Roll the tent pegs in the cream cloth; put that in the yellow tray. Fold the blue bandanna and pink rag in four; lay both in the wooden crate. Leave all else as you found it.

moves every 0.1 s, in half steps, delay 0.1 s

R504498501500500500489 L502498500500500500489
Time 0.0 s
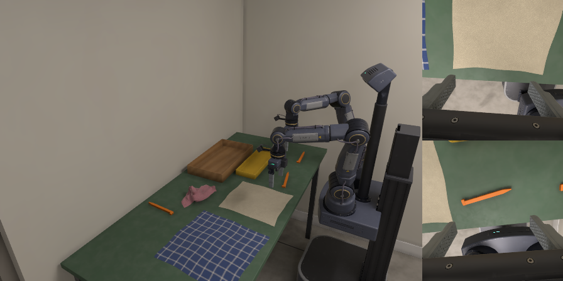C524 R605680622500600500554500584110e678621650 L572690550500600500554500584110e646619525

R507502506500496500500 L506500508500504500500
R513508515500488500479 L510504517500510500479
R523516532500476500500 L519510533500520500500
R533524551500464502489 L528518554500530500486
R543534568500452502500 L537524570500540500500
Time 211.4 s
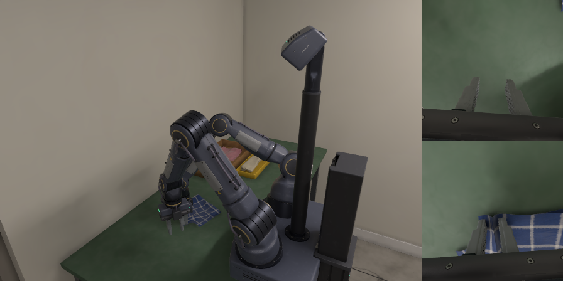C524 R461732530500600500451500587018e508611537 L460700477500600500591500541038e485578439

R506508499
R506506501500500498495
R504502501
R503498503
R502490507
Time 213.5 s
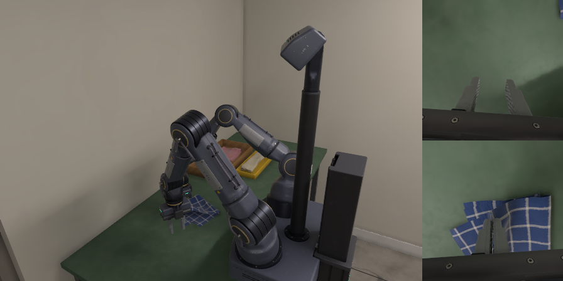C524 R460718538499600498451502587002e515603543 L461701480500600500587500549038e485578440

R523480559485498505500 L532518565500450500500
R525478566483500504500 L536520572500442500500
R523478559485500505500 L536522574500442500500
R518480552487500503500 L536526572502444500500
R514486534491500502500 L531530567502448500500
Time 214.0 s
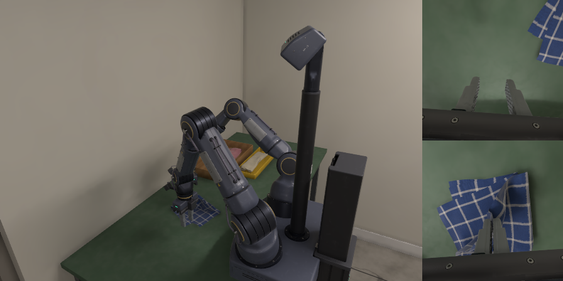C524 R466713554495599484450512586002e526602559 L470707499500600500553500585038e490581460

R509492521493500502500 L530534565504452499500
R504496507 L526538562504458499500
R502498500 L525538557504462499500
L522534553504464499500
L518528543504470499500
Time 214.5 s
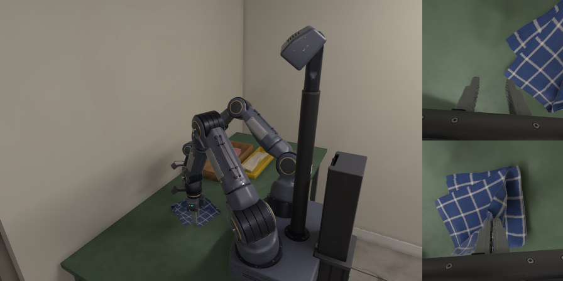C524 R467711559494598480450515585002e531603565 L477717517500600502514498599038e496590478

L515520530504480501500
L508512516504488501500
L504506507502494500500
L502502500
hold
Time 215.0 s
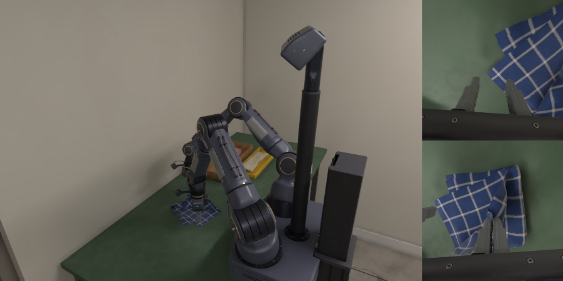C524 R467711559494598480450515585002e531603565 L480721523499600504499496600038e499595485

hold
L500498498
hold
L499498498
L499498496
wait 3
R502498500500492502500 L502502499
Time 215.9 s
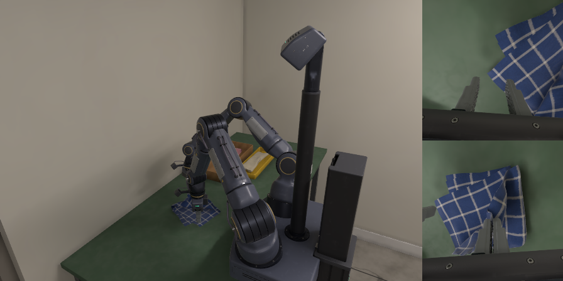C524 R467711559494598480450515585002e531603565 L479721523499600505499495600038e499595485

R501498502501480504500 L502506499
R501496504500462508500 L502514499
R501496506499446514500 L502520499
R502496511498440516500 L502524499
R502496509498440516500 L502526499
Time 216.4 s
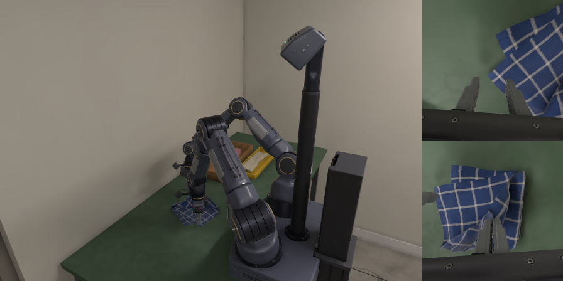C524 R467711560493597478428511569002e533605568 L480724523499600504499496600038e499597487

R501498506499450514500 L502526499
R501498504500464510500 L502526499
R502498500499482506500 L500520498
R500498498 L501516496
L502510499
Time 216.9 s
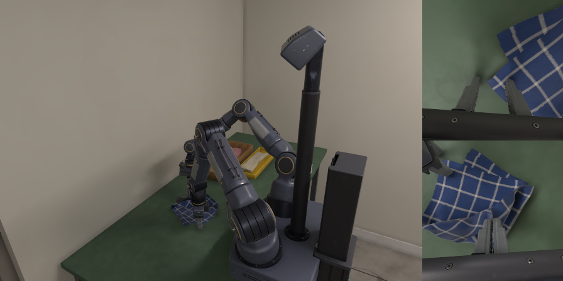C524 R468711562492596473407503535002e536609574 L480731523499600504499496600038e497602490

L502508499
hold
hold
hold
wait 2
L502508499502500499487
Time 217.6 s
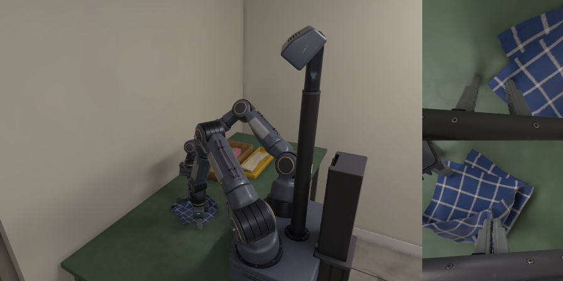C524 R468711562492596473407502536002e536609574 L480732523500600504499496600039e497603491

L501508502
L501508506502500500474
L502508511
L502508509504500501490
L503508503502500500494
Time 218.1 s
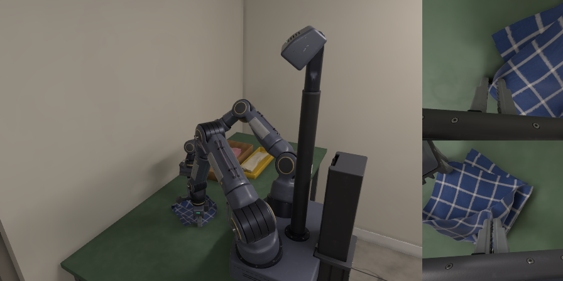C524 R468711562492596473407502536002e536609574 L480732525500600504499496600012e497603491

L503508505500500500494
L503508503500500500494
L502508500
hold
L501506494498500500495
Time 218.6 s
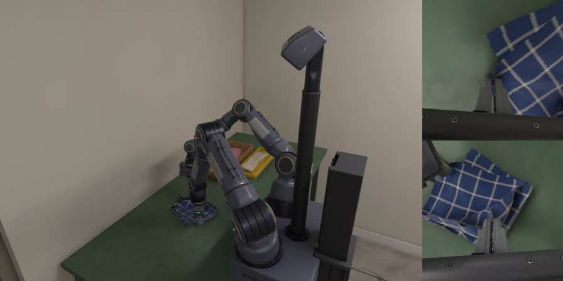C524 R468711562492596473407502536002e536609574 L480732526500600505499495600004e497604491

L501504494
L501502494
L501500494
L499498494
L495494495502502500500
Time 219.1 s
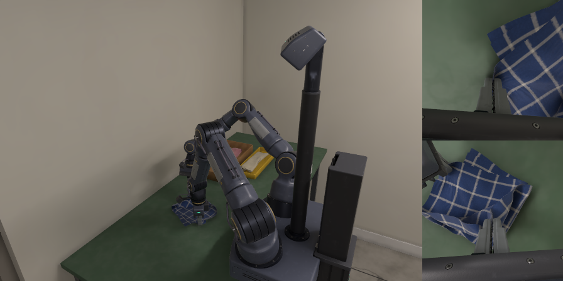C524 R467711562492596473407502536002e536609574 L480732526500600505499495600002e497603491

L490488498506504499500
L481478502513508497500
L470470503518510494500
L463466508522514493500
L460466513526518494500
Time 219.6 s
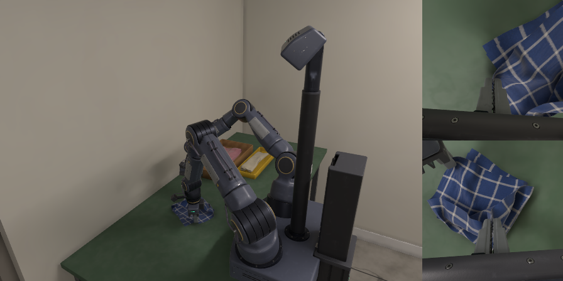C524 R467710562492596473407502536002e536609574 L475727527504599515505485599002e489600484

L461472524528520496500
L462480530530520497500
L469492527529518499500
L480504516525514500500
L493516502518510500500
